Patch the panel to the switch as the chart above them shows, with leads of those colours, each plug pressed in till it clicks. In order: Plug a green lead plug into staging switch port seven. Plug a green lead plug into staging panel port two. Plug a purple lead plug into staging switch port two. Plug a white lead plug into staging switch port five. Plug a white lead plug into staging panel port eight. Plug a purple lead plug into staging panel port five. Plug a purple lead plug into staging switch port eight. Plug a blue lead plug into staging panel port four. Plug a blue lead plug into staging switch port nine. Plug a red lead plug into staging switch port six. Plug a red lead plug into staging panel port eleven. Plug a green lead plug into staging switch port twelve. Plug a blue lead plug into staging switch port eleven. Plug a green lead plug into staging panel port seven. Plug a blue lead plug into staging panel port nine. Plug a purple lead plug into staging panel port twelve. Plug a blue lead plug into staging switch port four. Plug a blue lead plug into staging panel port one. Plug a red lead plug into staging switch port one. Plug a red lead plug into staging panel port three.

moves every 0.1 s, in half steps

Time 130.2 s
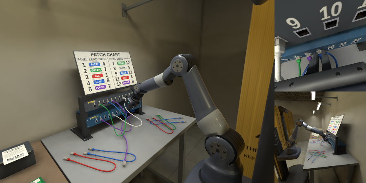C513 R479589496454578543568499573011e552507412

R491498508
R497498502
R498498501
R498498501
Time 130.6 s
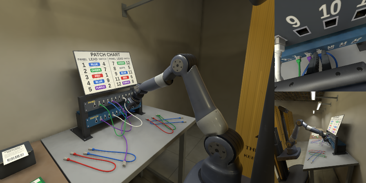C513 R479589496454577544568499573011e553506411

hold
hold
R498498501500500500510
R498498501500500500509
hold
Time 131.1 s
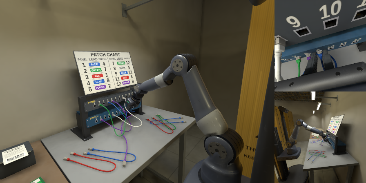C513 R479589496454577544568499573019e553506411

hold
R504488495
R515472486
R527452475
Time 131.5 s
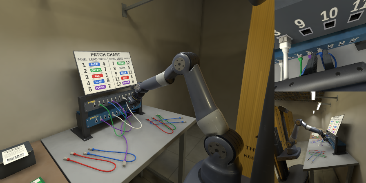C513 R481585494453576544568499573020e555505409

R536436467
R537426466
R536422467
R530422480498502501497
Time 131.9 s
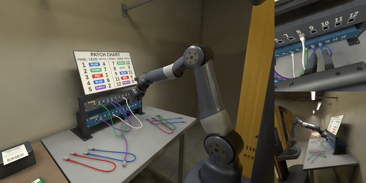C513 R489569487453576544568499573019e563499399

R526420500497506499500
R541436516498516497492
R576462522497528495500
R593504518497530495492
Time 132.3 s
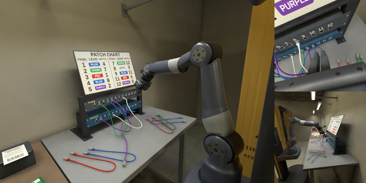C513 R501558490462578549578499562002e569496394

R588548514498528497500
R564578510498522497500
R545592506498516497500
R531596504499510498500
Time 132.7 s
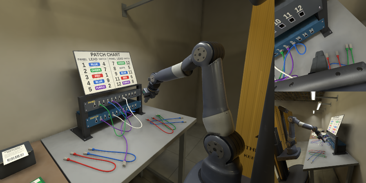C513 R514576492471580553587498550000e571496395

R521584503500506500500
R514574500500504500500
R509568499
R504564499
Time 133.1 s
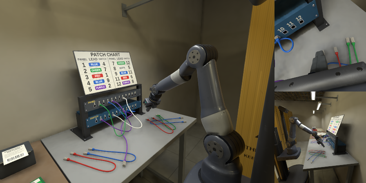C513 R516592493472580553588498548000e568498400

R502554499
R502536499
hold
R502502499
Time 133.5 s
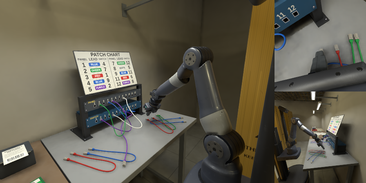C513 R516599493473580553588498548000e565500404

hold
hold
R501516502502500499524
R501532502503500501500
R501538502503500501500
